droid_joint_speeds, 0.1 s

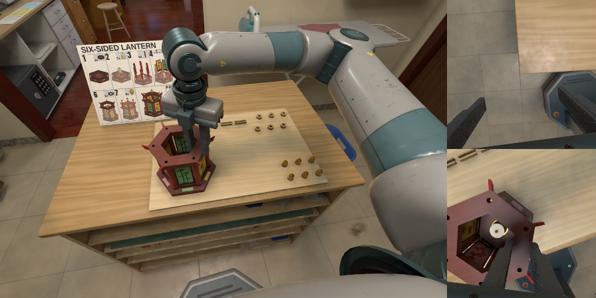R joints 89 23 -82 118 -87 97 -50, 481 -37 159, 0 0 -100, -57 -82 0, 31. L joints -10 113 14 127 110 -80 40, 409 443 228, 0 0 -100, 0 -100 0, 128. Torso joints 658. Base. Head -14 50. Camera 129 -17 579, 62 -16 -77, -25 -97 0

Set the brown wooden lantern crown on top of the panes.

[0.00, 0.00, 0.00, 0.00, 0.00, 0.00, 0.00, 1.00, 0.00, 0.00, 0.00, 0.00, 0.00, 0.00, 0.00, 0.00, 0.000, 0.000, 0.000, 0.00, 0.00, 0.00]
